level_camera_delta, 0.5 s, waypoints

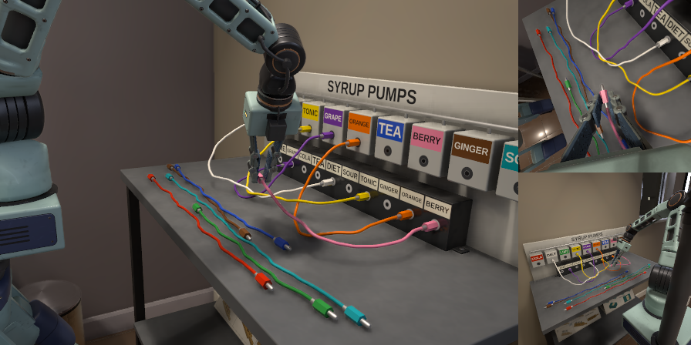R 10 246 888, -10 87 48, 97 -1 22, 15. Base. Camera 1221, 1 27 96, 100 -2 0

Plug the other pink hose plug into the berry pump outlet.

R551412479500550501485 B500500500
